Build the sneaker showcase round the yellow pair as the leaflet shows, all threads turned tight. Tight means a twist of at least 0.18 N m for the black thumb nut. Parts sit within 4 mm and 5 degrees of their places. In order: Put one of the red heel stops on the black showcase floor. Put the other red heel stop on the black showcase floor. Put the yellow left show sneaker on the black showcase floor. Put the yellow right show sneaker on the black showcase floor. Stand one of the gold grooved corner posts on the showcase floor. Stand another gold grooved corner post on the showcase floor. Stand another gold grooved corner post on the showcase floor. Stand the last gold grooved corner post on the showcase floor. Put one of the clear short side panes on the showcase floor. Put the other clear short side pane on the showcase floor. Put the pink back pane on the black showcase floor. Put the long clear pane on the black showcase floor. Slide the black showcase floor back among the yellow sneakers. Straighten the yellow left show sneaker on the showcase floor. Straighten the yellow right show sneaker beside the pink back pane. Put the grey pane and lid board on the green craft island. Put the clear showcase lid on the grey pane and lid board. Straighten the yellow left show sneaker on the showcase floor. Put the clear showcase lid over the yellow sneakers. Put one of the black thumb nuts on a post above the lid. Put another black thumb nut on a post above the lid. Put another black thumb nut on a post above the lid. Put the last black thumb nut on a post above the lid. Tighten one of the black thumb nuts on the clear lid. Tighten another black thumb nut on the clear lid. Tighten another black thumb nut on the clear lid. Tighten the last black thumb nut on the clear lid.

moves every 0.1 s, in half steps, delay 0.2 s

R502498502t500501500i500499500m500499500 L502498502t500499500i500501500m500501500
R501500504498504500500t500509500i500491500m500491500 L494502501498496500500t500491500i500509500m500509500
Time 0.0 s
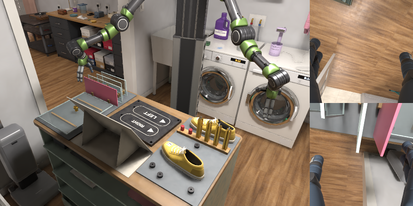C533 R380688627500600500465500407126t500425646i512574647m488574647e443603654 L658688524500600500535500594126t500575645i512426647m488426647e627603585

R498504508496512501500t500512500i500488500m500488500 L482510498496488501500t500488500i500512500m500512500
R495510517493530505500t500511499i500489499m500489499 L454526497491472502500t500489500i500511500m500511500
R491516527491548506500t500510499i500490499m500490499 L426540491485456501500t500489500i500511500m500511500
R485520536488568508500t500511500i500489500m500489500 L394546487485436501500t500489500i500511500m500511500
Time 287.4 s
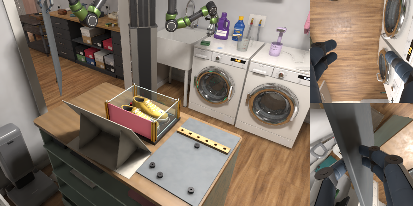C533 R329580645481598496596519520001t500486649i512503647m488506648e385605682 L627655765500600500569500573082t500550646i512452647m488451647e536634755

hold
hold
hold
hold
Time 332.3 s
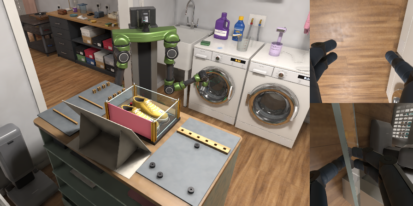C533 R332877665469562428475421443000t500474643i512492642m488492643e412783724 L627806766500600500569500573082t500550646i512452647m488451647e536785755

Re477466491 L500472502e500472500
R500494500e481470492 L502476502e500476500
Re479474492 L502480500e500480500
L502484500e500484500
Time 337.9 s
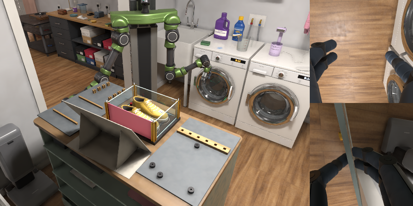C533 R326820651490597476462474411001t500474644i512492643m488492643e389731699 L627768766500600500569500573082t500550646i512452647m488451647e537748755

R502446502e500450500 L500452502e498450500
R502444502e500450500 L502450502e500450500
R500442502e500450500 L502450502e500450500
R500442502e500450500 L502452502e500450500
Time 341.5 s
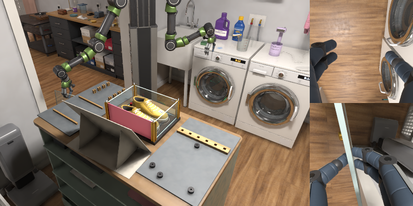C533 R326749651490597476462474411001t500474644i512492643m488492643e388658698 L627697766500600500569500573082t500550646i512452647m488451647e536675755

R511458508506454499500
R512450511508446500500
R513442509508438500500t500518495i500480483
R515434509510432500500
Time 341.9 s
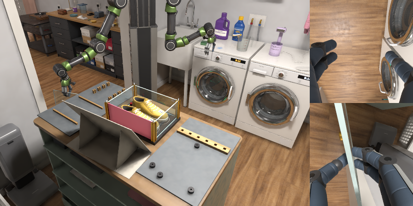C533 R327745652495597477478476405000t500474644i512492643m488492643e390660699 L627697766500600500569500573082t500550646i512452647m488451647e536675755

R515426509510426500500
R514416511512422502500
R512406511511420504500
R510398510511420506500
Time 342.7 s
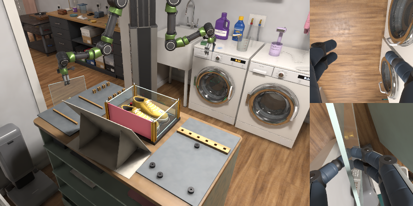C533 R331718654506599491563489423000t500474644i512490641m488492642e402667705 L627697766500600500569500573082t500550646i512452647m488451647e536675755

R511364506506428511500
R509362504506436511500
R510362502504444513500
R506362499504452513500
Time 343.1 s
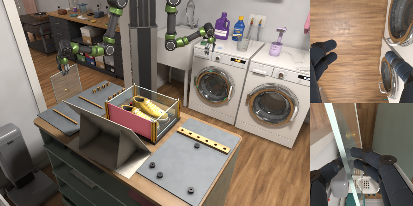C533 R333697655502600499591498459000t500474645i512490641m488492642e405668707 L627697766500600500569500573082t500550646i512452647m488451647e536675755

R505362495502456513500
R502362490502462511500
R503364486500468510500
R500364482500472510500i500483487
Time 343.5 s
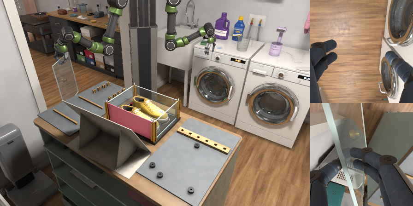C533 R334673655495600500599505491000t500474645i512490641m488491642e404667704 L627697766500600500569500573082t500550646i512452647m488451647e536675755

R501366476498474510500
R502368468498476510500
R508372459498478510500
R519380445498476508500
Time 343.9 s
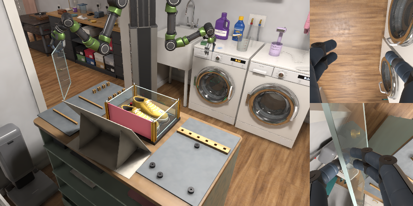C533 R333650651489599499599512509000t500474645i512490641m488491642e396661695 L627697766500600500569500573082t500550646i512452647m488451647e536675755

R534392431499474506500
R549412418499470504500
R563434409499468504500
R573456402498468502500
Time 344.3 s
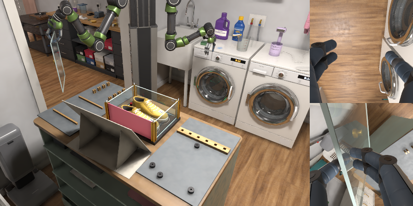C533 R335629641484599496596516524000t500474645i512490641m488491642e390650683 L627697766500600500569500573082t500550646i512452647m488451647e536675755

R579472402498468500500t500521493i500484488
R583486402500468498500
R586492405500470498500
R585498409500472498500
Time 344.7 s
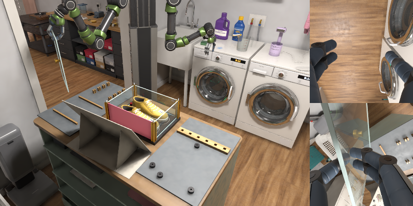C533 R347621624485599493589517542000t500474645i512490641m488491642e394644672 L627697765500600500569500573082t500550646i512452647m488451647e536675755

R584498415500472498500
R580498424500474498500
R577498432501478496500
R572500437501480496500
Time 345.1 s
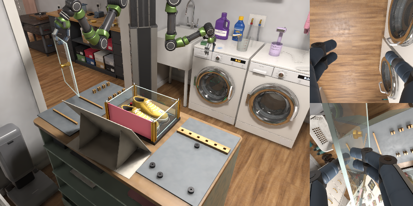C533 R360621608487599492581515556000t500474645i512490641m488491642e402641665 L627697766500600500569500573082t500550646i512452647m488451647e536675755

R567498442500482498500
R561498449500482500500
R558498454500484500500
R553498458500486498500
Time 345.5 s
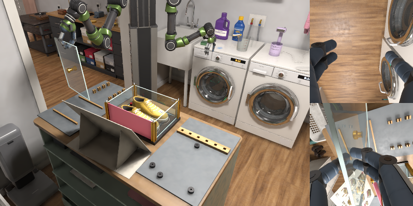C533 R375623594491599492572512568000t500474645i512490641m488491642e408638660 L627697766500600500569500573082t500550646i512452647m488451647e536675755

R551498461500488498500
R545496466500488498500
R543496470500488500500t500521492i500485488m500486490
R536496474500490500500
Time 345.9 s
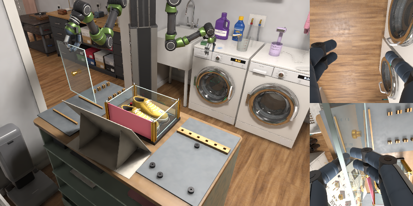C533 R383624586493599492566511574000t500474645i512490641m488491642e413636657 L627697766500600500569500573082t500550646i512452647m488451647e536675755

R531496480500492500500
R519494487
hold
hold
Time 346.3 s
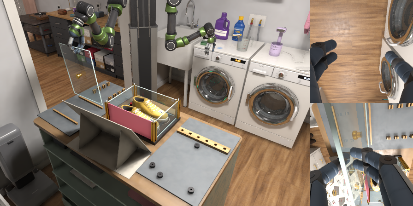C533 R391624579494600492561510579000t500474645i512490641m488491642e416634655 L627697766500600500569500573082t500550646i512452647m488451647e536675755

hold
hold
hold
R503494507
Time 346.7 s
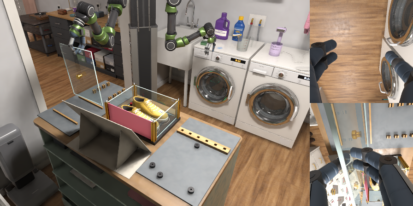C533 R392624578494600492560510579000t500474645i512490641m488491642e416633655 L627697766500600500569500573082t500550646i512452647m488451647e536675755

hold
hold
hold
R502500502500500502500i500485489
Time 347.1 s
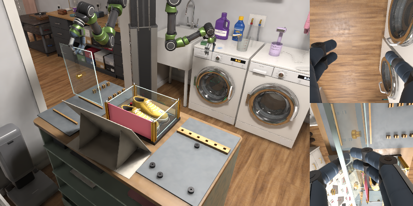C533 R392625579494600492560510579000t500474645i512490641m488491642e416634655 L627697766500600500569500573082t500550646i512452647m488451647e536675755

R502510498
R503520495501500504500
R504526493501500504500
R504526493501500504500
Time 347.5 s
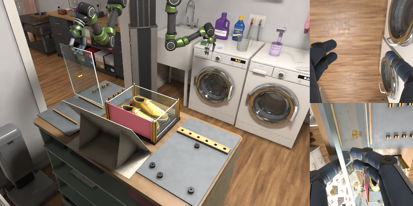C533 R392625578494600492560510579000t500474645i512490641m488491642e417634655 L627697766500600500569500573082t500550646i512452647m488451647e536675755

R503524496
R502520500
R501518504
R501516504t500522492i500485489m500487491
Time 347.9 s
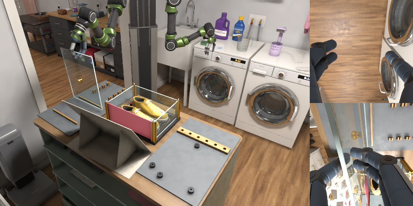C533 R392631576492599494560510579000t500474645i512490641m488491642e418636657 L627697765500600500569500573082t500550646i512452647m488451647e536675755

R501514504
hold
hold
hold
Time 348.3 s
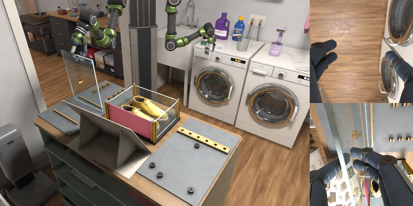C533 R392635576491599494560510579000t500474645i512490641m488491642e418639658 L627697766500600500569500573082t500550646i512452647m488451647e536675755

hold
R507500514497500504500 L500498502
R515500525495500505500
R527500540491500506500
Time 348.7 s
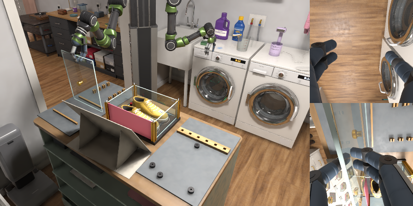C533 R392636577491599493560511579000t500474645i512490641m488491642e418639658 L627697766500600500569500573082t500550646i512452647m488451647e536675755

R535502552488500508500i500486490
R541504561485500511500
R546508568483500513500
R549512571481500515500
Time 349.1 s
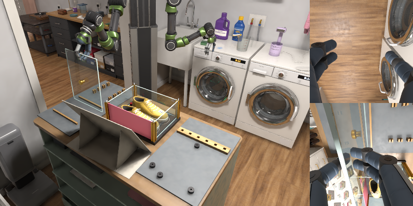C533 R397636583487598487559519578000t500474645i512490641m488491642e422645663 L627697766500600500569500573082t500550646i512452647m488451647e536675755

R552516576481500515500
R554522576481500515500
R554530576481500515500
R552536576481500515500
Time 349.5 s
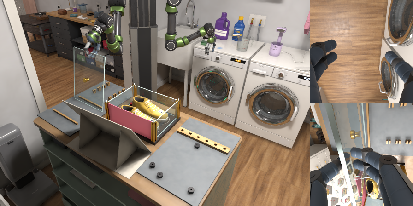C533 R406639595478594475557533575000t500474644i512491641m488491642e429657676 L627697766500600500569500573082t500550646i512452647m488451647e536675755

R551540573481500515500
R549544571481500515500
R547548569481500515500
R546550568481500515500
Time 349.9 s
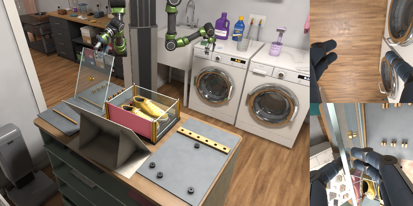C533 R415645608469588464553548570000t500474644i512491641m488492642e434668695 L627697766500600500569500573082t500550646i512452647m488451647e536675755

R544554566479500514500
R540558563479500514500
R539560561481498515500
R538564556481498515500
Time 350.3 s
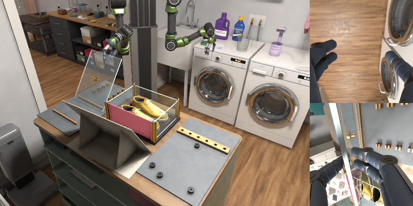C533 R424654620461579453548561563000t500475644i512491642m488492642e434674718 L627697766500600500569500573082t500550646i512452647m488451647e536675755

R538568555481500515500
R536572552479500514500
R533576549479500514500
R529578547479500514500
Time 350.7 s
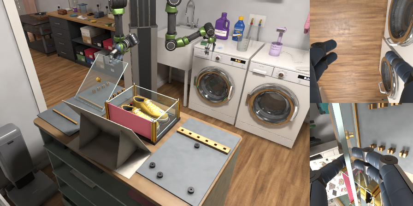C533 R431666629454569444541573555000t500475644i512492642m488492642e427675738 L627697766500600500569500573082t500550646i512452647m488451647e536675755

R528578544479500514500
R525580540479498514500
R524582535479498514500
R520586531481500515500 L500500502
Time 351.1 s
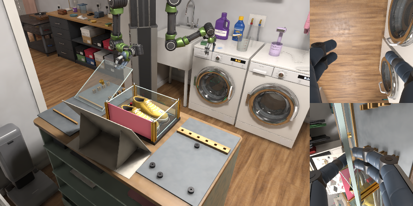C533 R436680637449556435534583545000t500475644i512492642m488493643e419673748 L627697766500600500569500573082t500550646i512452647m488451647e536675755

R517586526481500515500
R512582521481500513500
R509574516483500513500t500519493i500483488m500484489
R507566514484500511500
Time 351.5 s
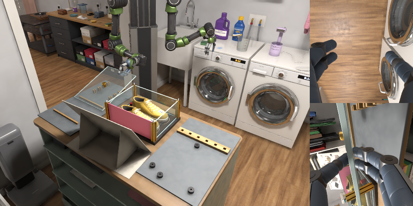C533 R439696641444542429526591533000t500475644i512493642m488493643e415673748 L627697766500600500569500573082t500550646i512452647m488451647e536675755

R504560509484500511500
R503550507486500509500
R501538504490500508500
R500524502495500505500
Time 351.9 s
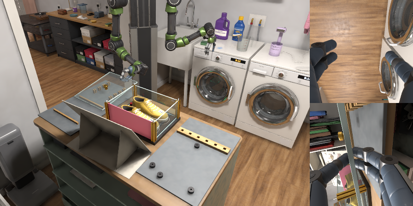C533 R441707643441529424518596523000t500475644i512493642m488493643e418674744 L627697766500600500569500573082t500550646i512452647m488451647e536675755

hold
hold
hold
hold
